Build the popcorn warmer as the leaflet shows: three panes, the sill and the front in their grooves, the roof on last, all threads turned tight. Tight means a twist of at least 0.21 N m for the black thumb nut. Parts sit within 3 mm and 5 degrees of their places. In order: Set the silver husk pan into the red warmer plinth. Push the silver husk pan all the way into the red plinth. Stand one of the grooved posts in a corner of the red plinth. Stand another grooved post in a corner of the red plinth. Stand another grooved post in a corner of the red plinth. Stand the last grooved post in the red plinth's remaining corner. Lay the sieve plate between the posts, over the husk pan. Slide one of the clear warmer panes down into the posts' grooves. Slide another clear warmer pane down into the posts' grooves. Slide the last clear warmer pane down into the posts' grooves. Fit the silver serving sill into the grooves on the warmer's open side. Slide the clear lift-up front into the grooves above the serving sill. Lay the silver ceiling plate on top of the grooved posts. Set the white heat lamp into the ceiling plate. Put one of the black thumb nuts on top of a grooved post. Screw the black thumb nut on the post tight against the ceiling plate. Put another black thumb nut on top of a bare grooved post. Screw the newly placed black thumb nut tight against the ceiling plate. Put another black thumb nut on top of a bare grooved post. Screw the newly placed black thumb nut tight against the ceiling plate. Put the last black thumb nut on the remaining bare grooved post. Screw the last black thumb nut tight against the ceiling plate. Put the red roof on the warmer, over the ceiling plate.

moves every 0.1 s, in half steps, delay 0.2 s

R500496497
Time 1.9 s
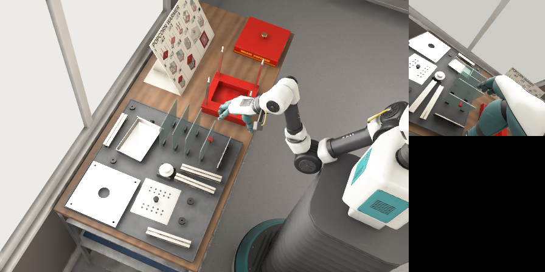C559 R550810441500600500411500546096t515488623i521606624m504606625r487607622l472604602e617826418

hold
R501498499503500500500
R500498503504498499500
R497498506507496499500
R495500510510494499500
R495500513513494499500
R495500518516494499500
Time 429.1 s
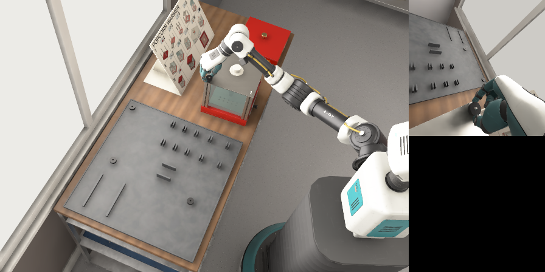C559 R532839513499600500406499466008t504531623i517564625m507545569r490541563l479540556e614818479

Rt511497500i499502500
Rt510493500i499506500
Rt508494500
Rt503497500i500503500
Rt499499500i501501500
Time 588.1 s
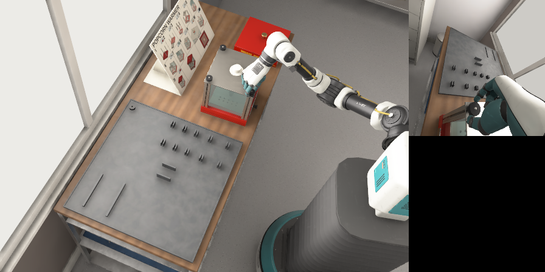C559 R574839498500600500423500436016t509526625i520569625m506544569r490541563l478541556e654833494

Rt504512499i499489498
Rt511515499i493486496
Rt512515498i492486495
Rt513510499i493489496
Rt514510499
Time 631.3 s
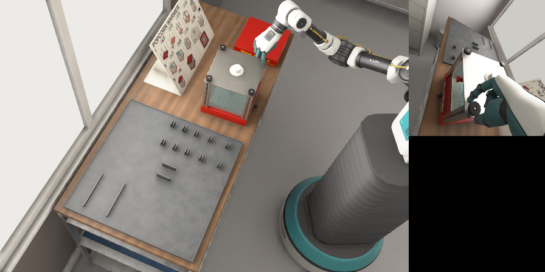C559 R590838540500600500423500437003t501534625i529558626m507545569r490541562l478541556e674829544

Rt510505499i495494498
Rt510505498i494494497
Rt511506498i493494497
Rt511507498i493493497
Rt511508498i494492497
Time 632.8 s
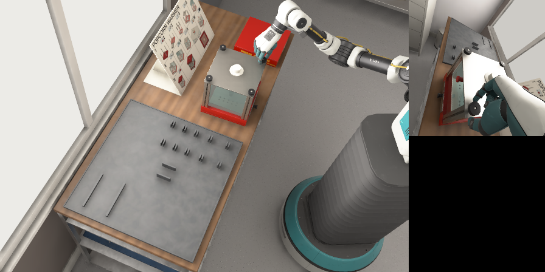C559 R590838540500600500423500437017t507524625i523567626m507545569r490541562l478541556e674829544

Rt504510499i498491498
Rt508510499i494490498
Rt509506500
Rt509506500i495493498
Rt509506500i495493498
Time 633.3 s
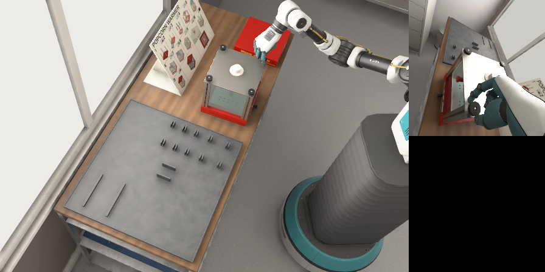C559 R590838540500600500423500437004t501533624i529559626m507545569r490541562l478541556e674829544

Rt510506499i494493497
Rt511506498i493493497
Rt512506498i493493497
Rt513508498i494492497
Rt512509498i495491497
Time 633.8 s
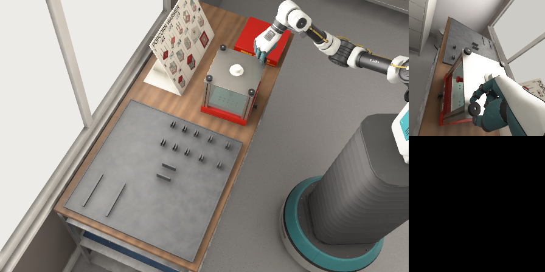C559 R590838540500600500423500436010t505529624i522563626m507545569r490541562l478541556e674829544

Ri496490497
Rt504500499i497500499
Rt502497499i499503499
Rt501496500i500504500
Rt497497500i503502500
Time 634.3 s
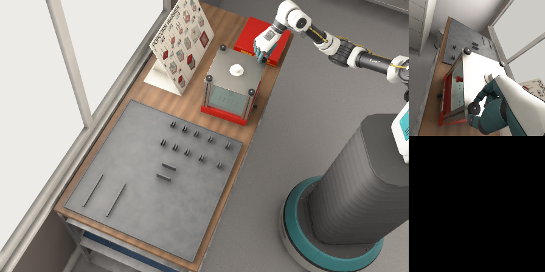C559 R590838540500600500423500436014t514526624i515566626m507545569r490541562l478541556e674829544

Rt491500500i509500500
Rt486504500i514495500
Rt486507500i514493500
Rt492508500i507492500
Rt500510500i499491499
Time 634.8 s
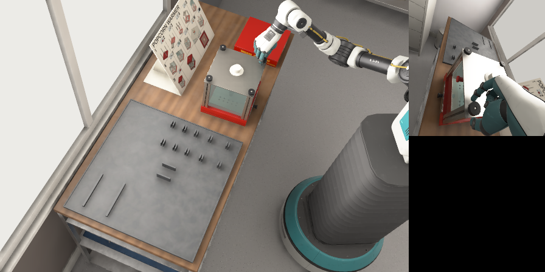C559 R590838540500600500423500437013t501527625i529564626m507545569r490541562l478541556e674829544

Rt507511499i494490498
Rt509510499i494490498
Rt509506500i495493498
Rt509505500i495494498
Rt510505499i495494497
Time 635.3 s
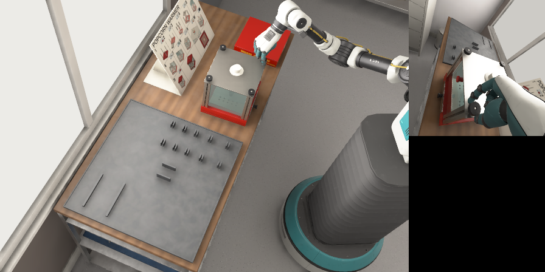C559 R590838540500600500423500436003t501534624i528558626m507545569r490541562l478541556e674829544

Rt510506498i494494497
Rt511506498i494493497
Rt511507498i493493497
Rt511508497i494492497
Rt510509497i495491497
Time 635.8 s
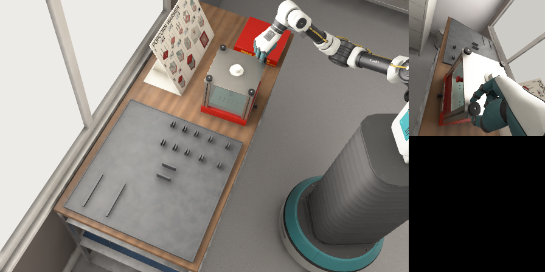C559 R590838540500600500423500436010t508529625i521563626m507545569r490541562l478541556e674829544

hold
Rt502498500i498502500
Rt501495500i500505500
R503496497t499496500i502505500
Rt493498500i507502500
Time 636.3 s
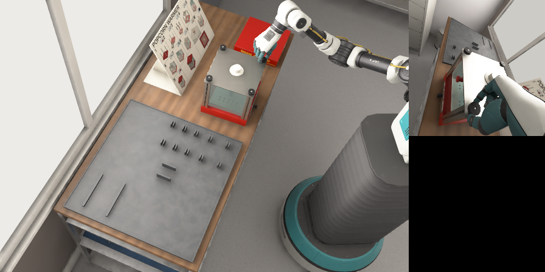C559 R590838540500600500423500436015t515526624i515566626m507545569r490541562l478541556e674829544

Rt487503500i512497500
Rt485507500i514493500
Rt490508500i510492500
Rt498509500i503492499
Rt505510499i496490498
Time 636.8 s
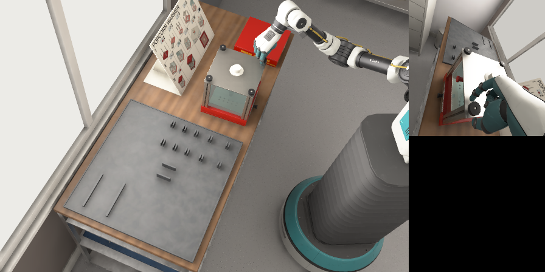C559 R590838540500600500423500437010t499529625i531563626m507545569r490541562l478541556e674829544

Rt508511499i493489497
Rt509506499i495493498
Ri495494498
Rt509505499i495494497
Rt510505499i494494497
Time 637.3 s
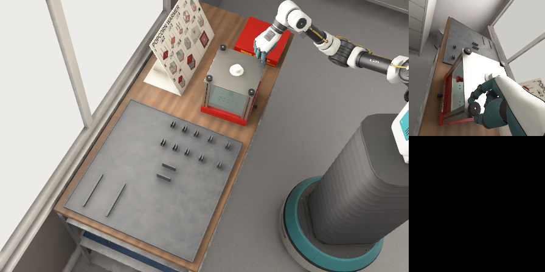C559 R590838540500600500423500436003t502534624i528558626m507545569r490541562l478541556e674829544

Rt511506498i494494497
Rt511507498i493494497
Rt511508498i493493498
Rt511509498
Ri497491497
